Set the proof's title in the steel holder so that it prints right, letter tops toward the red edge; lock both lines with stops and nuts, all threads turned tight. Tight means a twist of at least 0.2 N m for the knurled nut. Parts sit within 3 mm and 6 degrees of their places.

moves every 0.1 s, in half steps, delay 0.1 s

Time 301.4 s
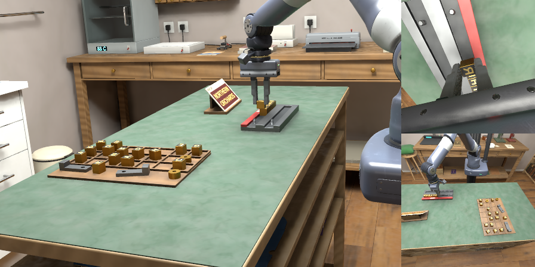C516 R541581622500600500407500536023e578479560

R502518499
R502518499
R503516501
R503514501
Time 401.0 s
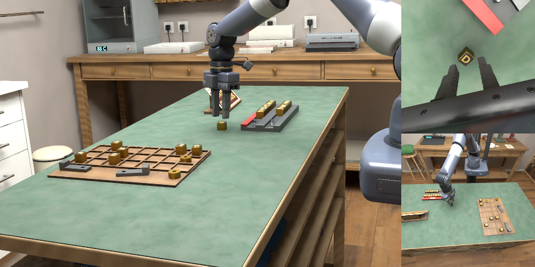C516 R510585604495600494567500426035e563485554

R502498499507444496500
R502498499505460496500
R502498499504478499500
R502498499503490501500
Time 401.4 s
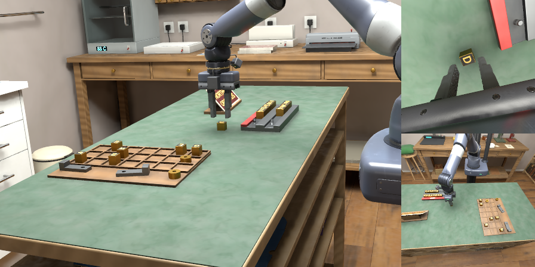C516 R510585604500600499592499460035e561485553

R502498499
hold
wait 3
R501500497
hold
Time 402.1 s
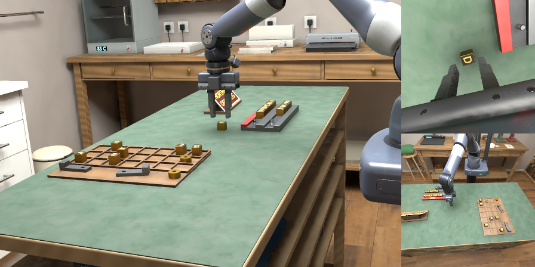C516 R510585604500600500593500464035e561484552

R501498497
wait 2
R502504499
R504510501
R504516501
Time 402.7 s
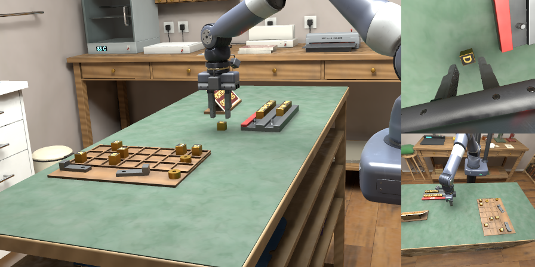C516 R510586604500600500593500464035e561485552

R504518501501500497500
R502520499
R502516499
R502510499
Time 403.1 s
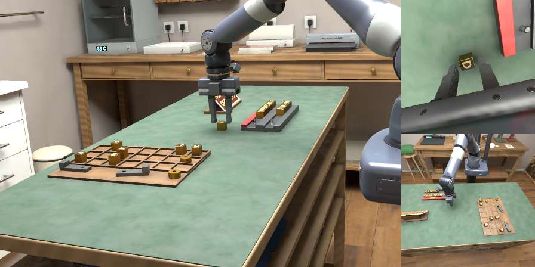C516 R510590604501600500593499464035e560487553

R502504499
hold
R502500499501500502465
hold
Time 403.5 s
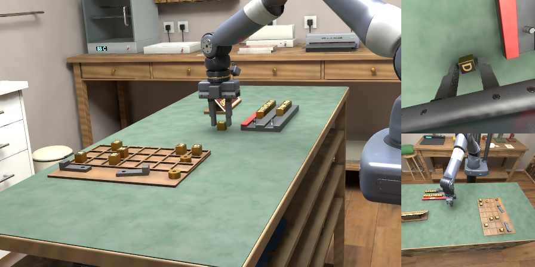C516 R510592604501600500593499464035e560488554

hold
hold
hold
hold
R502482499
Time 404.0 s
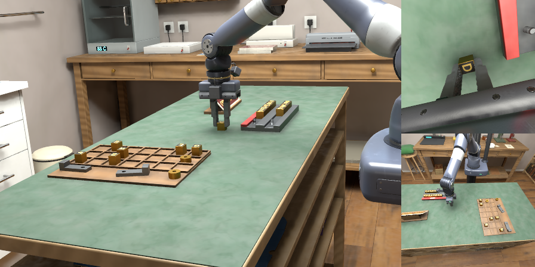C516 R510592604500600501593500464023e560487554

R502464499
R504444501
R513438502
R542452511
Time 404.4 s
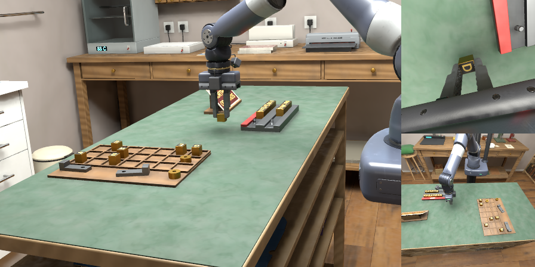C516 R511583604500600501593500464023e561484552

R575476521
R604492532
R619496537
R621498537
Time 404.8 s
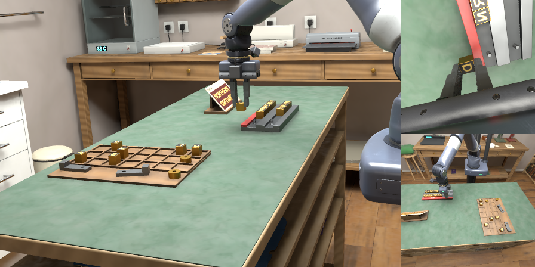C516 R528579610500600501593500464023e570477552

R612500531
R589502524
R563506518
R537506510
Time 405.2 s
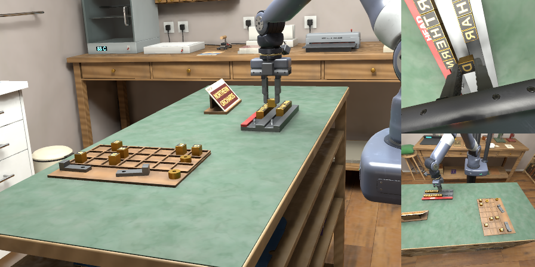C516 R550579617500600501593500464023e582472556

R518506504
R506502500
hold
hold
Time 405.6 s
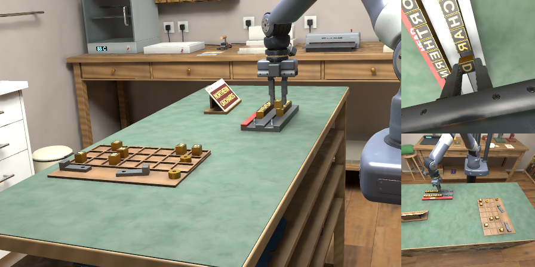C516 R554581618500600501593500464023e584473557

R500504500500498500500
R500510500
R500516500
R503518501
R503518501
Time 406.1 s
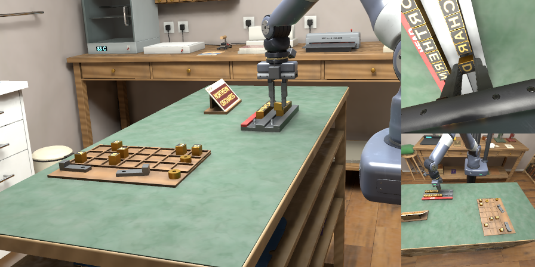C516 R553583618500600501594500465023e584474558

R503518501
R503514501
R503510501
R502506499
